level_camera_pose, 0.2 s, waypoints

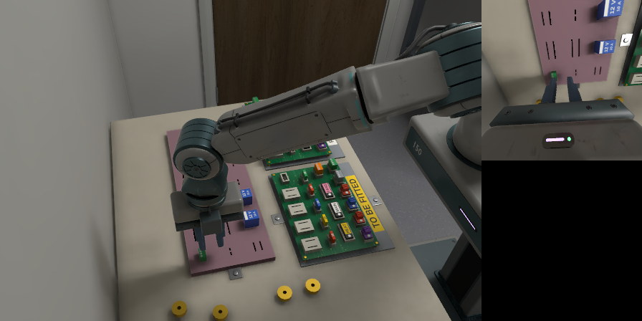R -55 682 476, 1 100 0, 98 -1 22, 21. Base. Camera 730, 0 71 70, 100 0 0
R486671369501600500598499522021 B500500500

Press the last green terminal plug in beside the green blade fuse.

R482671368500600499598500522021
